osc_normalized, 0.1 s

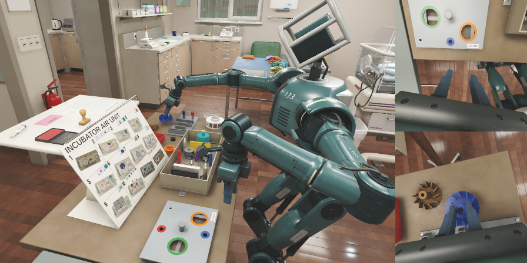R 670 -373 64, 41 -5 -91, -12 -99 0, 21. L 327 391 155, 0 -1 -100, -33 -94 1, 37. Base. Camera 377 952 630, 7 -89 -45, -100 -9 2

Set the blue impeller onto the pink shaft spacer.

[-0.065, 0.147, 0.047, -0.002, -0.004, 0.018, 0.72, 0.000, 0.000, 0.000, 0.000, 0.000, 0.000, 0.33, 0.000, 0.000, 0.000]
